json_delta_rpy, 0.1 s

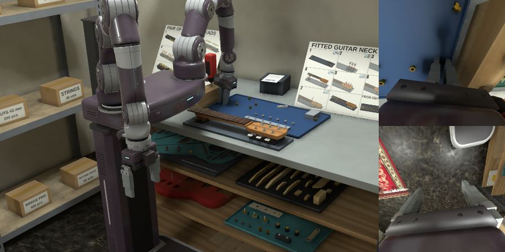R 300 -337 87, 0 0 -100, 0 100 0, 94. L -20 509 23, -17 2 -99, -98 4 17, 14. Base. Camera 1188 -1164 767, -60 70 -39, 77 63 -5

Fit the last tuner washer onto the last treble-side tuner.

{"left": {"position": {"x": 2.4, "y": 0.3, "z": -0.5}, "rotation": {"roll": -0.1, "pitch": -1.3, "yaw": 0.0}}}
